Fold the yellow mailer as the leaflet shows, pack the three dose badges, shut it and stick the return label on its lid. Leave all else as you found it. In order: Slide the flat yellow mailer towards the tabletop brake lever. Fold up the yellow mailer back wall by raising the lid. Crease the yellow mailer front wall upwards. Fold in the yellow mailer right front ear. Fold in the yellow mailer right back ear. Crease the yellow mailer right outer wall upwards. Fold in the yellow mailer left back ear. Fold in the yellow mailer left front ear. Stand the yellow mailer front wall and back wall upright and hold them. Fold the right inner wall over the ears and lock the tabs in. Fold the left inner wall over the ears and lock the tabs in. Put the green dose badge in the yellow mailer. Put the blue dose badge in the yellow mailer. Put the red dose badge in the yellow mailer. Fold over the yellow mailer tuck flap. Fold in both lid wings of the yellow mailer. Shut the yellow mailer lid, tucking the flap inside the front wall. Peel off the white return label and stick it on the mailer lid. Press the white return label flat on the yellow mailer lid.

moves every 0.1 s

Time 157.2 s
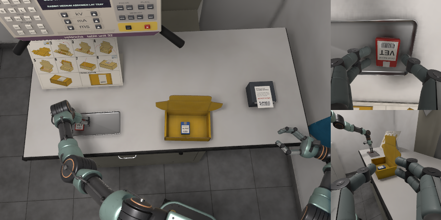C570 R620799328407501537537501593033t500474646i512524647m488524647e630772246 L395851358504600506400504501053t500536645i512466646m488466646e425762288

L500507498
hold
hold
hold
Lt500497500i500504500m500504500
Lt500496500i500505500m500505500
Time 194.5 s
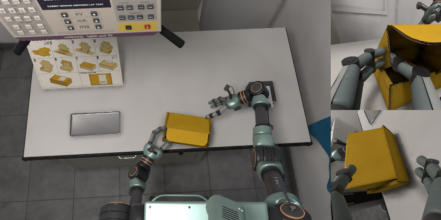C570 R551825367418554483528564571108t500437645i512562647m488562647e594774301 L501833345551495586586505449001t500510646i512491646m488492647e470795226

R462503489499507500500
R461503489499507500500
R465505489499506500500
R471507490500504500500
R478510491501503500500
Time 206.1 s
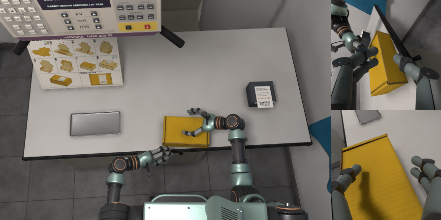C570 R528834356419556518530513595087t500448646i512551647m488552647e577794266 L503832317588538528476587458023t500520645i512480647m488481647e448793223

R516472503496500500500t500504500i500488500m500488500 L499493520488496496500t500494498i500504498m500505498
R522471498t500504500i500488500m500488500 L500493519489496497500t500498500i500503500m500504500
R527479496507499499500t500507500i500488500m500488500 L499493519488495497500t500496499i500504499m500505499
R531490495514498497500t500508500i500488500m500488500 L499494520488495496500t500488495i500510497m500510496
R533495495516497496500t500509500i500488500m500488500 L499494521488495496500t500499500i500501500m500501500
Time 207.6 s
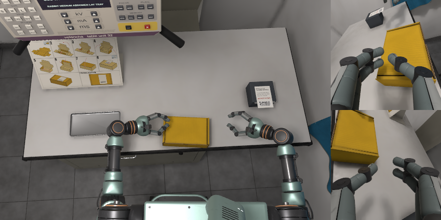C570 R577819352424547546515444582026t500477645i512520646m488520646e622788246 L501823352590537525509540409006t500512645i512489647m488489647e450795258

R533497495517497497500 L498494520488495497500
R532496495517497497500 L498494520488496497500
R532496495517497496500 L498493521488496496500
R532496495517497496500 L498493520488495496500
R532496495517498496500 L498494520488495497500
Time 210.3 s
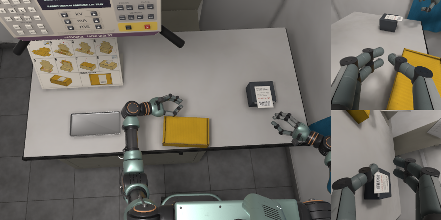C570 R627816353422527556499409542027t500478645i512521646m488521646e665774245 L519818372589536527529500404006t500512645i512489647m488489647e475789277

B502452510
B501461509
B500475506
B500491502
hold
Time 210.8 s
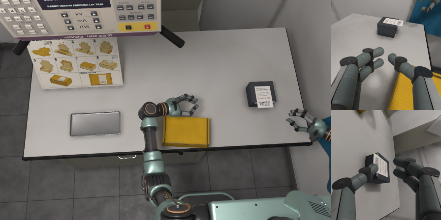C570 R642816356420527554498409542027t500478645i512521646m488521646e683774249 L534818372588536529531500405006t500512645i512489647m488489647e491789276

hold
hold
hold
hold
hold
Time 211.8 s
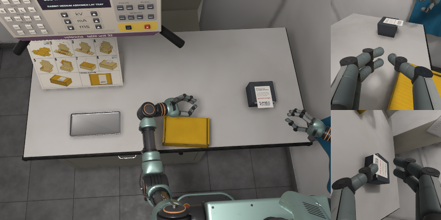C570 R641818357420526554498409541027t500478645i512521646m488521646e680776250 L532818372589536529531500405006t500512645i512489647m488489647e491789276

R491527515507500500500
R491527516507500500500
R489526517508500500500
R488523518509500500500
R488521519509500500500
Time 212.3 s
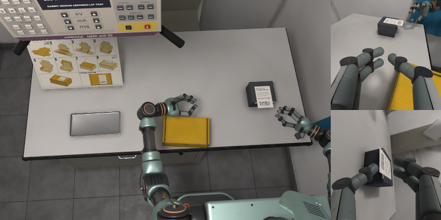C570 R635832366420517557499404526027t500478645i512521646m488521646e664787264 L532818372589536529531500405006t500512645i512489647m488489647e491789276

R488518520508500500500
R489512518505500500500
R489507516503501500500
R491502513
R493500510
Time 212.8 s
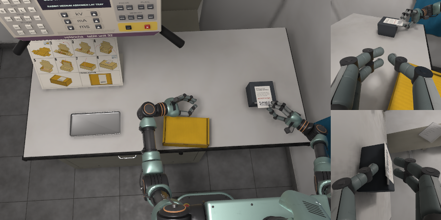C570 R629838376420511559499402517027t500478645i512521646m488521646e654786280 L532818372589536529531500405006t500512645i512489647m488489647e491789276

R496499506
hold
L500499499
hold
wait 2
R501498498
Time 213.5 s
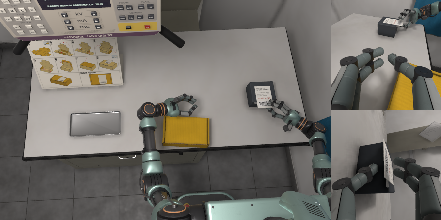C570 R628838378420511559499402518027t500478645i512521646m488521646e653786282 L532818372589536529531500405006t500512645i512489647m488489647e491789276

hold
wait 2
Rt500504500i500496500m500495500
hold
Rt500504500i500496500
Rt500504500i500496500m500495500
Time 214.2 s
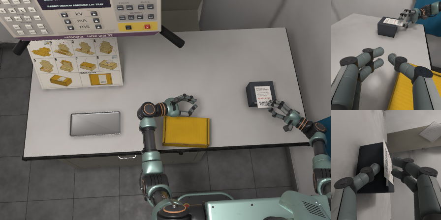C570 R629838378420511559499402518019t500481645i512518646m488517646e654786282 L532818372589536529531500405006t500512645i512489647m488489647e491789276

Rt500504500i500496500m500495500
Rt500504500i500496500m500495500
Rt500504500i500496500m500495500
Rt500504500i500496500m500495500
Rt500504500i500496500m500495500
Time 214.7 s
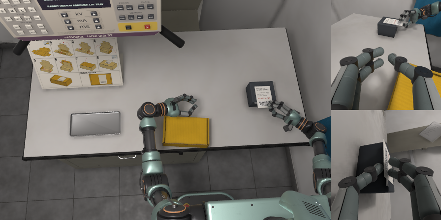C570 R629838378420511559499402518007t500487645i512512646m488510647e654786282 L532818372589536529531500405006t500512645i512489647m488489647e491789276

Rt500504500i500496500m500495500
R500499499t500504500i500496500m500500499
Rt500504500i500496500m500501499
Rt500504500i500496500
Rt500501499i500500499m500497499
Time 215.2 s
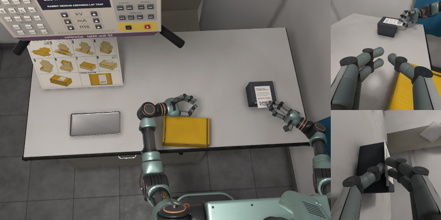C570 R629838378420511559499402518000t500492646i512507647m488510647e654785282 L532818372589536529531500405006t500512645i512489647m488489647e491789276

R502498496t500503498i500498499m500494499
R505497489499500500500i500499499
R509495483497500500500
R511492481496500499500i500498499
R512490478496499499500t500505498
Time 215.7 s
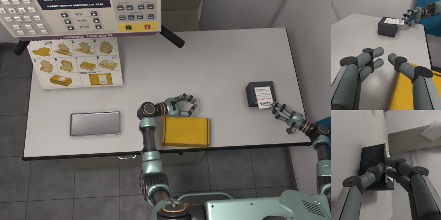C570 R632837373420514559498402522000t500493645i512506646m488508647e658787273 L532818372589536529531500405006t500512645i512489647m488489647e491789276

R512485478495500500500t500503499
R511482479494500500500t500501500i500499500m500498499
R511480479493500500500
R511476480493500500500
R510471481492500500500
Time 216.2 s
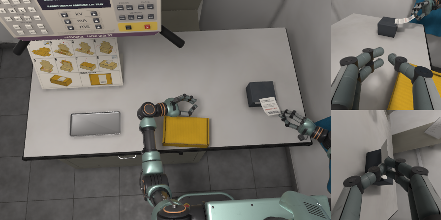C570 R638827361420522557498406533000t500494645i512506646m488506646e671784256 L532818372589536529531500405006t500512645i512489647m488489647e491789276

R497471485492499501500
R477477492494498501500
R461484499497498502500
R452491504499498503500m500499500
R449495506500498503500
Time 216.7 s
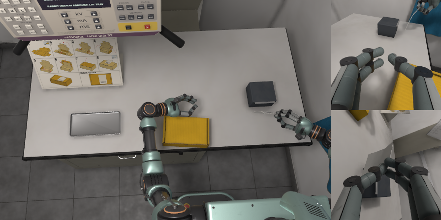C570 R625817358418525552499409542000t500494645i512506646m488505646e672783251 L532818372589536529531500405006t500512645i512489647m488489647e491789276

R450497505500498502500
R449496505500498502500
R450496505501497502500
R449496505501497502500
R451497505500498502500
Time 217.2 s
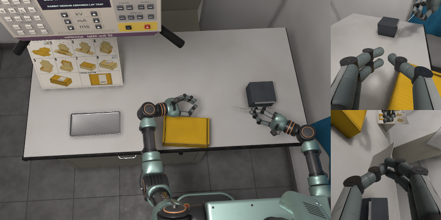C570 R597816362415521549501409542000t500494645i512506646m488505646e650794254 L532818372589536529531500405006t500512645i512489647m488489647e491789276

R451496505500498502500t500502499
R451496505500497502500
R450496505500497502500
R450497505500498502500t500501500
R462497504500499502500
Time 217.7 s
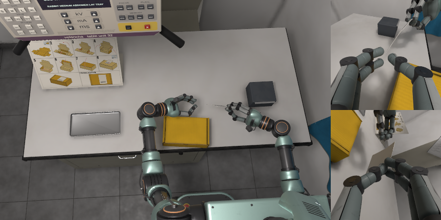C570 R569814365413517545503409542000t500495644i512506646m488505646e625797259 L532818372589536529531500405006t500512645i512489647m488489647e491789276

R482497501500499501500
Rm500498499
Ri500499500
hold
Rm500499500
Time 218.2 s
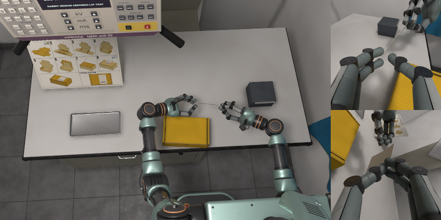C570 R565814366412517544504409542000t500494645i512506646m488505646e621797260 L532818372589536529531500405006t500512645i512489647m488489647e491789276

R500500499t500502499
hold
R501500500
Rm500498499
hold
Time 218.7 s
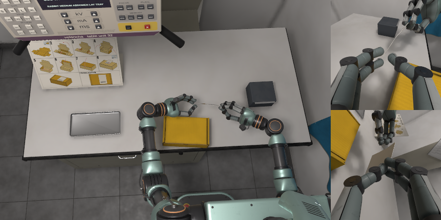C570 R565814366412517544504409542000t500495645i512505646m488505646e622797261 L532818372589536529531500405006t500512645i512489647m488489647e491789276

hold
hold
B497506496
B493516490
B488528483
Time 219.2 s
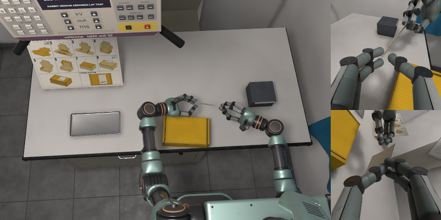C570 R565814365413516546505409542000t500495645i512505646m488505646e619797258 L532818372589536528530500405006t500512645i512489647m488489647e489789276

B484539476
B481547471
B478554467
B477557465
R500499500 B477558464
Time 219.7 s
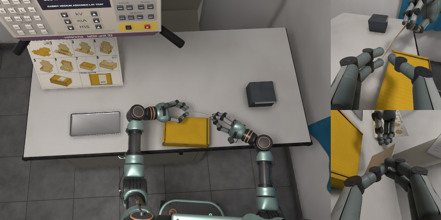C570 R553814352418517555509409541000t500495645i512505646m488505646e596797241 L521818362592536518519500402006t500512645i512489647m488489647e468789273

B477557465
B479554467
B481549470
B483542474
B486531480
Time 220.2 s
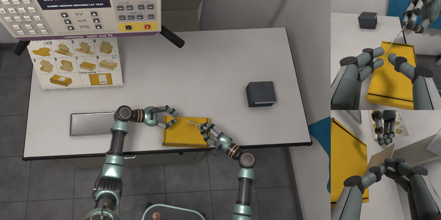C570 R539814341426517565514409540000t500495645i512505646m488505646e569797226 L509818355593536507507500400006t500512645i512489647m488489647e447789273

B491521486
B496510493
hold
hold
hold
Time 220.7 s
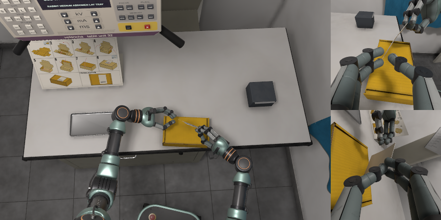C570 R538814339427517567515409539000t500495645i512505646m488505646e564797223 L508818354593536504505500400006t500512645i512489647m488489647e442789273

hold
hold
hold
hold
hold
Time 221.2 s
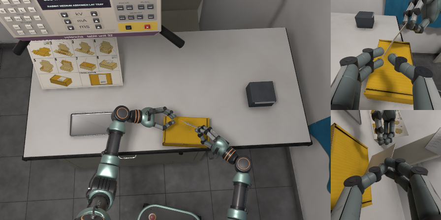C570 R537814339427517567515409539000t500495645i512505646m488505646e564797222 L508818354593536504505500400006t500512645i512489647m488489647e442789273

hold
R500501498505500496500m500499500
R499503497510499492500
R499504496512499490500
R500504496512499490500
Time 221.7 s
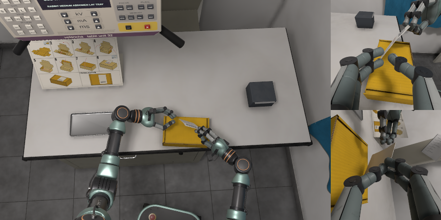C570 R537815339428516568505404528000t500495645i512505646m488505646e563797221 L508818354593536504505500400006t500512645i512489647m488489647e442789273

R500504496512499490500
R500504497512499490500
R500505497512499490500
R500507497512499490500
R500509496512499490500
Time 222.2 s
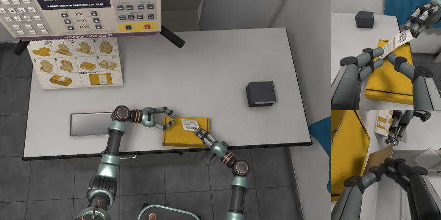C570 R537818337430514570486401506000t500495645i512505646m488505646e562797219 L508818354593536504505500400006t500512645i512489647m488489647e442789273

R499510496512499490500
R499510497512499490500
R500509497511499491500
R500505498507500495500m500498499
R500501499502500498500
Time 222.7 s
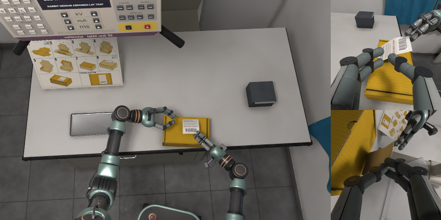C570 R537824336431511571471405487000t500495645i512505646m488505646e562797219 L508818354593536504505500400006t500512645i512489647m488489647e442789273

R500499499
hold
hold
R502502498498500501500
R503506498495499502500
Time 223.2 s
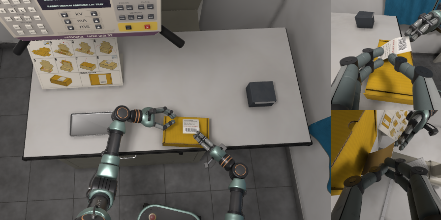C570 R537824336431512571471405488000t500495645i512505646m488505646e562797219 L508818354593536504505500400006t500512645i512489647m488489647e442789273

R502507497494499502500
R501506496494500501500 L504500499
R500505496494500500500 L521503500497500503500
R500504497494500500500 L540506501493501506500
R501504497494500501500 L550507501492501508500
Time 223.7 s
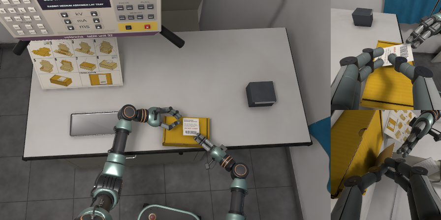C570 R538828335430519569472404499000t500495645i512505646m488505646e563797219 L517820354592540502504495400006t500512645i512489647m488489647e450788275

R501503498494500501500 L547510501493501507500
R500501498496500500500 L531517500495500505500
L514523499
R498499499 L503523499500500501500
R498500500 L500518499
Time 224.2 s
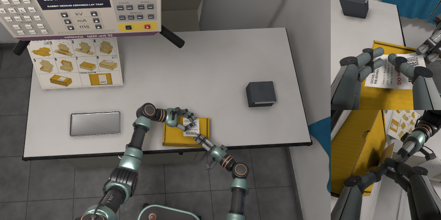C570 R538829334430523568473404504000t500495645i512505646m488505646e563797219 L531830355588547498504488401006t500512645i512489647m488489647e461783281

R500500501 L499515499
R501500501 L500512499
L500507499
hold
Lm500498501
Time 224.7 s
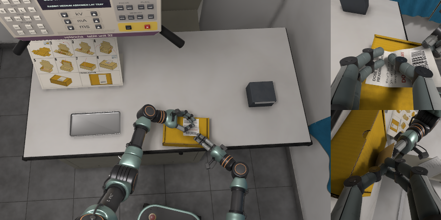C570 R538830335430523568473404504000t500495645i512505646m488505646e563797220 L531835355588547498504489401006t500512645i512489647m488490646e461782283

R500499500 Lm500497501
hold
hold
R500498500t500501500m500499500 Lm500496502
R500497499
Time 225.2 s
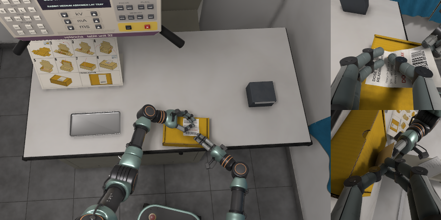C570 R538829335430523568473404504000t500495645i512505646m488505646e563797220 L531835355588547498504489401006t500512645i512489647m488490646e461782283

R503497494t500499500i500501500m500501500
R506498489t500498500i500503500m500502500
R509498485t500498499i500504500m500504500 Lm500494502
R512496482t500498498i500505500m500505500 Lm500491503
R519496475t500492498i500510500m500511500 Lm500490504
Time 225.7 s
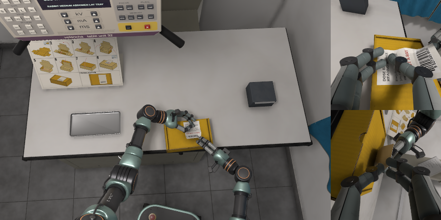C570 R542829330430523567473404504004t500488646i512509646m488508646e566798214 L532835355589546498504488401004t500512645i512489647m488494644e462782283

R524494471t500492498 Lm500488504
R530492469t500493499i500506501 Lm500489504
R534489473t500494500i500503501 L499501498m500489504
R537483482 L499494493m500489504
R537479491m500501500 L499488486m500489504
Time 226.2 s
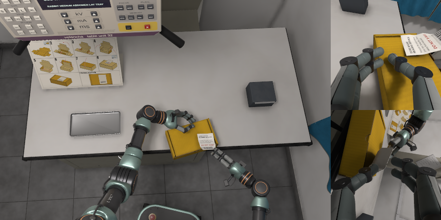C570 R558823316430523568473404505022t500478645i512517647m488517646e582795200 L531834353588547498504488401008t500512645i512489647m488485648e461783281

R537477493t500500501 L499490479m500499500
R535477492t500501501 L498499475m500505498
R521485494t500502501 L498508482m500506498
R506494498t500503500 L499511493m500505498
R499499501 L499508500
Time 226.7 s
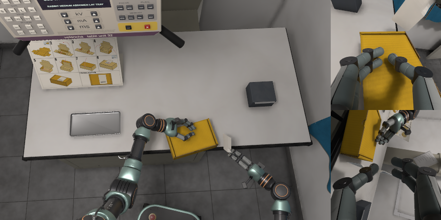C570 R573814313430523567473404504022t500479646i512517647m488518646e598789197 L531835345588547498504488401007t500512645i512489647m488487647e460789271

Rt500502500 L498503500m500501500
Rt500502500 L498495495
L498487490
L498487484
L498495478
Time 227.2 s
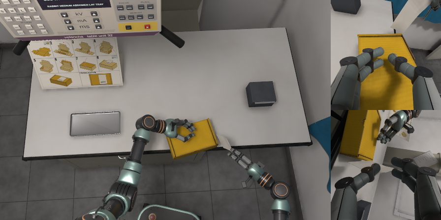C570 R572815314430523568473404504019t500482645i512517647m488518646e598789197 L531832341588547498504488401007t500512645i512489647m488489647e460791266

L499503481
L499507487
L499510494
L499511498
hold
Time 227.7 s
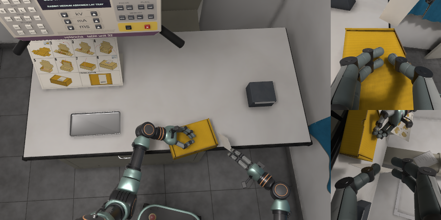C570 R572815313430523568473404504019t500482645i512517647m488518646e598789197 L531835336588547498504488401006t500512645i512489647m488490646e460793261

Rt500499500 L498504498
hold
Lm500498501
hold
hold
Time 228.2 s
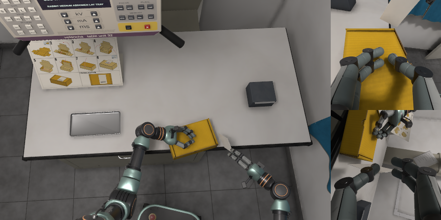C570 R572815313430523568473404504020t500481646i512517647m488518646e598789197 L531835336589546498504489401006t500512645i512489647m488490646e460793261

Lm500497501
hold
R499499500 Lm500497502
R498499500
Lm500496502
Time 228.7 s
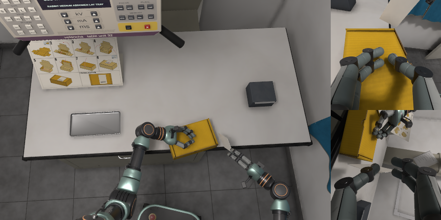C570 R572815313430523568473404504020t500481646i512517647m488518646e598789197 L531835336589546498504489401006t500512645i512489647m488490646e460793261

hold
hold
Rt500501500
Lm500495502
R501496503 L499503499
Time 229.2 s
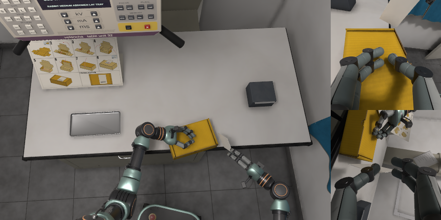C570 R572815313430523568473404504019t500481646i512517647m488518646e598789197 L531835336589546498504489401006t500512645i512489647m488490646e460793261

R502491509 L499502501
R503488514 L498501505499501501500
R503488516 L498501511499502501500m500494502
R501490516 L497501515500503500500m500493503
R500491517t500499500 L497501517500504500500m500492503
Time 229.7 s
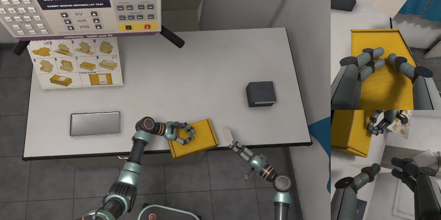C570 R574809322430523567473404504019t500482646i512517647m488518646e598790204 L530835341588546494500488401005t500512645i512489647m488491646e460791267

R499493517 L497501517500504501500
R498495518 L497501516500503501500m500491503
R497496518 L497502516500503501500m500490503
R497497518 L497502517500504500500
R497497519 L497502517500504500500m500489504
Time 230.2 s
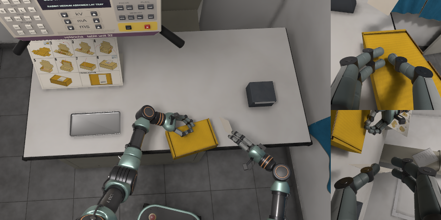C570 R573807332430522567473404504020t500481646i512517647m488518646e595792214 L530835349588546488493488401005t500512645i512489647m488492645e461782282

R497497520 L497502517500503501500m500488504
R497497519 L497502513500502501500m500487504
R497497519 Lm500487504
R498497513 L497503500m500487504
R498497506t500501500
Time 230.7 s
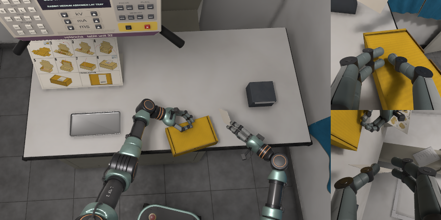C570 R572806341430522567473404504020t500481646i512517647m488518646e592792224 L530835354588546485490488401006t500512645i512489647m488490646e462774292

Lm500486504
hold
L498503500500500501500m500486504
hold
hold
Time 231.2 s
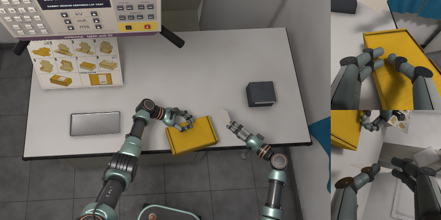C570 R572806341430523568473404504019t500481646i512517647m488518646e592792225 L529835354587546485490488401006t500512645i512489647m488490646e462773293

Lm500485504
hold
R500500500t500499500
R500501500 Lm500485505
R500500500
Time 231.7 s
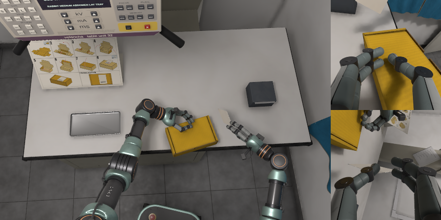C570 R572806341430523568473404504020t500481646i512517647m488518646e592792225 L529835354587546485490488401006t500512645i512489647m488489646e462773293

hold
hold
Lm500484504
hold
L498502499501500501500t500505500i500495500m500479504
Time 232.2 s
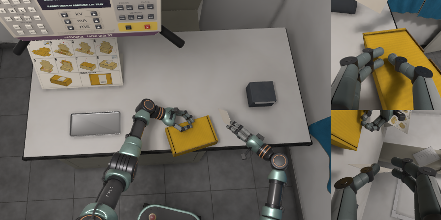C570 R572806341430523568473404504020t500481646i512517647m488518646e592792225 L529835354587546485490488401007t500513645i512489647m488488647e462773293

L498496496503500501500t500512501i500488500m500470503
Rt500501499 L497489492505500500500t500511500i500489500m500472501
L498484490506501499500t500507500
L497486486510501499500m500504498
L497493480514502499500m500515498
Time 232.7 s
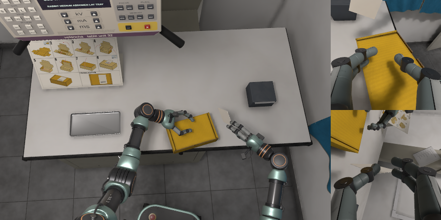C570 R572806341430523568473404504019t500482645i512517647m488518646e592792225 L528830349587548491489501401036t500524645i512477647m488464648e460784280

L497497478516502498500m500516498
Rt500500501 L496498478517502498500m500510499
Rt500499501 L496498478516502498500
L497498479516502498500
L496499478517502498500
